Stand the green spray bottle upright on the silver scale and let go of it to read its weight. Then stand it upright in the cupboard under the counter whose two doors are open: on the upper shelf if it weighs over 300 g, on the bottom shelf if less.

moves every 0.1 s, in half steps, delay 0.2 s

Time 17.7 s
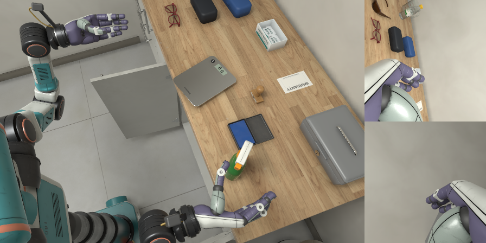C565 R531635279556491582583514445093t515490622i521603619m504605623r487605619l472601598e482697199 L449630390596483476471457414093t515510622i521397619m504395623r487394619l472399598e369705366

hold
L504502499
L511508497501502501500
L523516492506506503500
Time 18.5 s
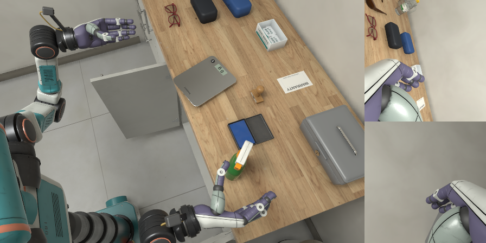C565 R532635279556492582582514445093t515490622i521603619m504605623r487605619l472601598e482697199 L459638386594490467466462414093t515510622i521397619m504395623r487394619l472398598e370706365

L571558461515512510500
L568558455517512511500
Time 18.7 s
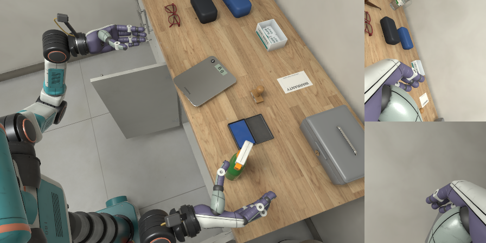C565 R532635279556492582582514445093t515490622i521603619m504605623r487605619l472601598e482697199 L465643383593494464464464414093t515510622i521397619m504395623r487394619l472398598e371707364

L567558451517510511500
L566556447517506511500
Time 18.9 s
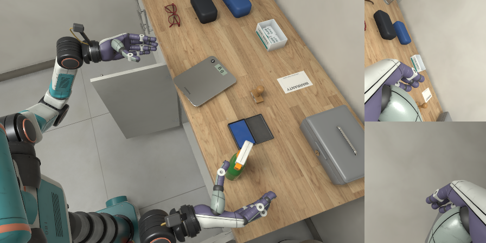C565 R532635279556492582582514445093t515490622i521603619m504605623r487605619l472601598e482697199 L473649378591501459461468413093t515510622i521397619m504395623r487394619l472398598e372708363

L561556443517506511500
L557554438517506511500
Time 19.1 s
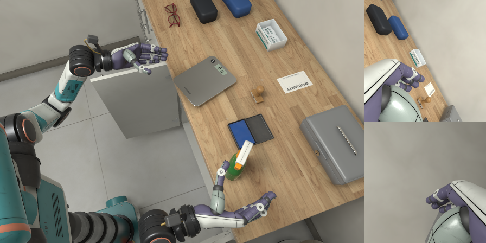C565 R532635279556492582582514445093t515490622i521603619m504605623r487605619l472601598e482697199 L481656372590507457460473412093t515510622i521397619m504395623r487394619l472398598e374709363

L554552435518504513500
L553550431518502513500
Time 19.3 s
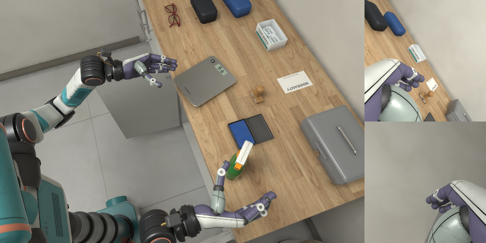C565 R532635279556492582582514445093t515490622i521603619m504605623r487605619l472601598e482697199 L487663365588514456459477412093t515510622i521397619m504395623r487394619l472398598e377710362

R499498499 L553552428517502514500e550514485
L552552424517502514500e551514481
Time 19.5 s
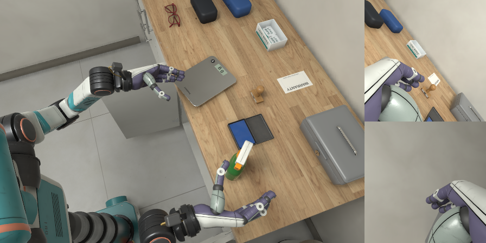C565 R531635279556491582583514446093t515490622i521603619m504605623r487605619l472601598e482697199 L493669358587522456460481410093t515510622i521397619m504395623r487394619l472398598e382712360

L547550423518502516500
L546548421518502516500
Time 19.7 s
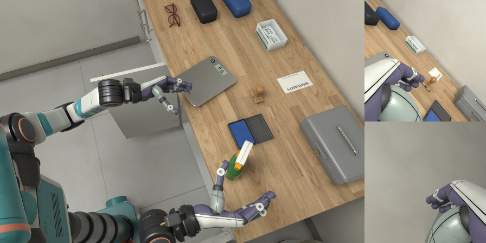C565 R531635279556492582582514445093t515490622i521603619m504605623r487605619l472601598e482697199 L499675349586529457460485410093t515510622i521397619m504395623r487394619l472398598e388714358

L545548420518502516500
L542546420520502514500
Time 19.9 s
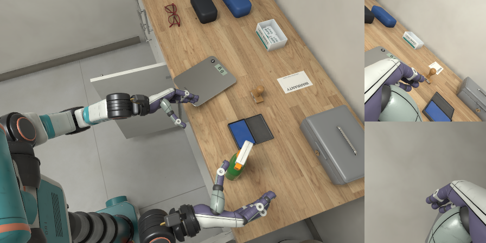C565 R531635279556492582582514445093t515490622i521603619m504605623r487605619l472601598e482697199 L504681341583537459460489409093t515510622i521397619m504395623r487394619l472398598e395716353

L540544421518500513500e554512455
L536540431515500513500e548508461
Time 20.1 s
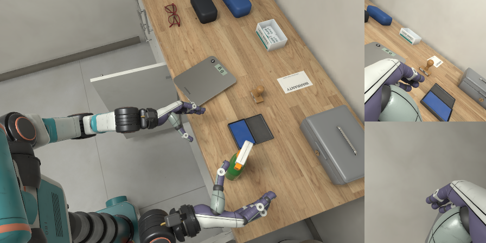C565 R532635279556492582582514445093t515490622i521603619m504605623r487605619l472601598e482697199 L509687332581545462460494408093t515510622i521397619m504395623r487394619l472398598e401718348

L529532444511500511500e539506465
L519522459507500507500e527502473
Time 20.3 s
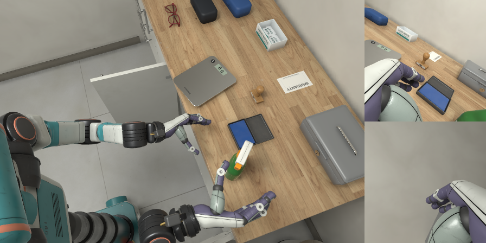C565 R531635279556492582582514445093t515490622i521603619m504605623r487605619l472601598e482697199 L513692324578551465461498408093t515510622i521397619m504395623r487394619l472398598e407719344

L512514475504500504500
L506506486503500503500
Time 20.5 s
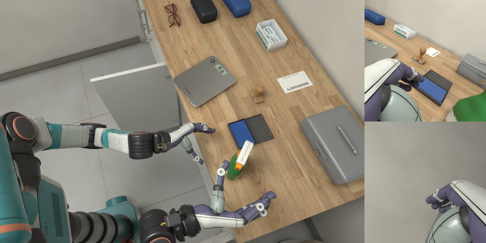C565 R531635279556492582582514445093t515490622i521603619m504605623r487605619l472601598e482697199 L516694319577555467461499408093t515510622i521397619m504395623r487394619l472398598e410719340

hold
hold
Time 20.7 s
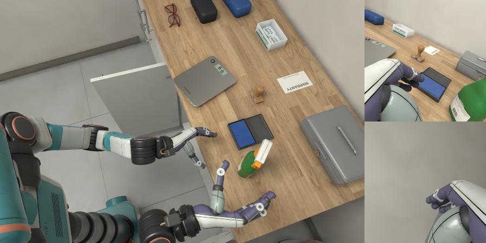C565 R531635279556492582583514445093t515490622i521603619m504605623r487605619l472601598e482697199 L516695317576556468461500408093t515510622i521397619m504395623r487394619l472398598e411719339

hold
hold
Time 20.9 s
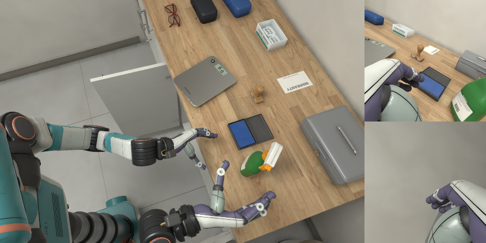C565 R531635279556491582583514445093t515490622i521603619m504605623r487605619l472601598e482697199 L516695317576556468461500408093t515510622i521397619m504395623r487394619l472398598e412719339

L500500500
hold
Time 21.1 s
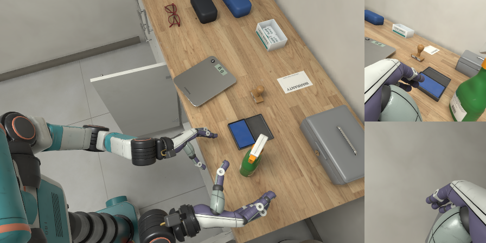C565 R531635279556492582583514445093t515490622i521603619m504605623r487605619l472601598e482697199 L516695317576556468461500408093t515510622i521397619m504395623r487394619l472398598e412719339

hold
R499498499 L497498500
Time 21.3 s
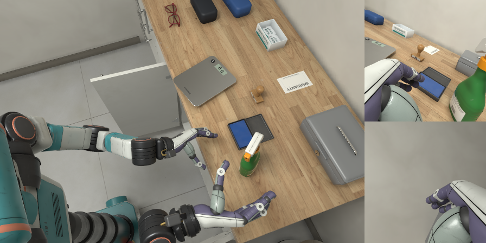C565 R532635279556492582582514445093t515490622i521603619m504605623r487605619l472601598e482697199 L517696317576556468461500408093t515510622i521397619m504395623r487394619l472398598e412719339

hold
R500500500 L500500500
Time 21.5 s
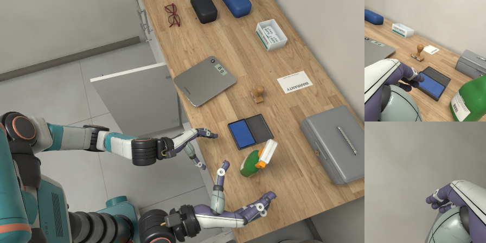C565 R531635278556491582582514445093t515490622i521603619m504605623r487605619l472601598e482697199 L516695317576556468461500408093t515510622i521397619m504395623r487394619l472398598e411719339

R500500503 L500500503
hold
